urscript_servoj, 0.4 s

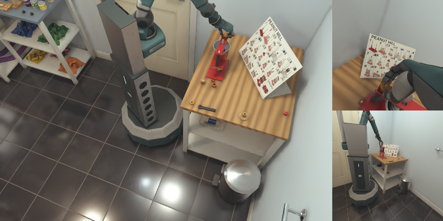R joints 41 15 131 -5 24, 439 -294 1007, 21 14 -97, 50 -87 -1, 18, tips 5 31 122, 23 63 125, 6 66 125. Torso joints 679. Base. Camera -533 -1038 2125, 28 43 -86, 78 -62 -6
servoj([0.7170, 0.2652, 2.2879, -0.0868, 0.4194])
rq_move(206)
set_thumb([0.005, 0.031, 0.122])
set_index([0.023, 0.063, 0.125])
set_middle([0.006, 0.066, 0.125])
set_torso([0.679])
set_base([0.000, 0.000, 0.0000])

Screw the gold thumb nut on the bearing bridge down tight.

servoj([0.7269, 0.2663, 2.3235, -0.1561, 0.5541])
rq_move(250)
set_thumb([0.028, 0.069, 0.104])
set_index([0.021, 0.044, 0.118])
set_middle([0.006, 0.046, 0.116])
set_base([0.000, 0.000, -0.0003])
